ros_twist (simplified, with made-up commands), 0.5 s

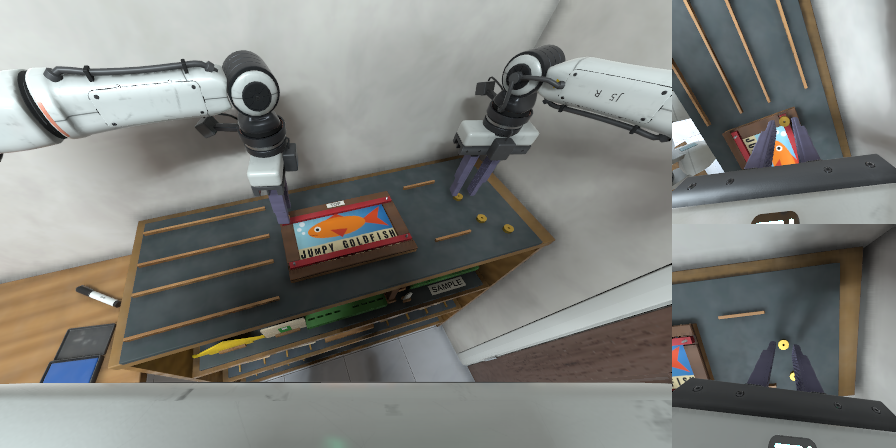R 558 -303 50, 0 0 -100, 2 -100 0, 31. L 476 110 70, 0 0 -100, 100 6 0, 30. Base. Head 0 54. Camera 143 0 486, 58 0 -81, 0 -100 0

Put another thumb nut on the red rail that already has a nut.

right_twist: {linear: {x: 0.004, y: 0.000, z: -0.032}, angular: {x: 0.00, y: -0.01, z: 0.00}}
right_gripper: {position: 0.031}
left_twist: {linear: {x: 0.000, y: 0.000, z: 0.000}, angular: {x: 0.00, y: 0.00, z: 0.00}}
left_gripper: {position: 0.030}
cmd_vel: {linear: {x: 0.000, y: 0.000}, angular: {z: 0.000}}
head: {pan: 0.00, tilt: 0.00}
